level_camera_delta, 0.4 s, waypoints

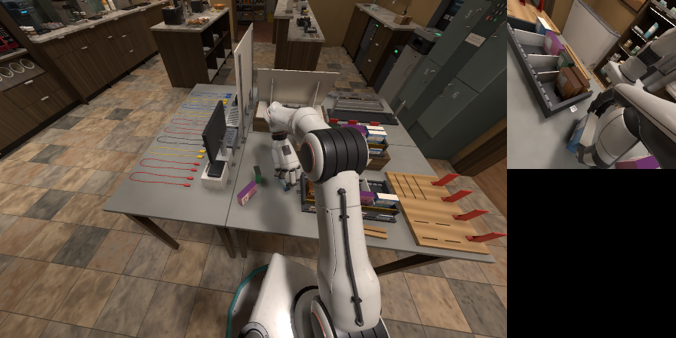R 156 652 490, -1 100 0, 35 0 -94, 76, tips 21 18 177, 33 115 178, 9 116 178, -14 57 85, -30 57 77. Base. Camera 712, 0 77 63, 100 0 0

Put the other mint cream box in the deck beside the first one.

R501488499500500500485t501521498i499490499m500490498r500501495l500502496 B500500500
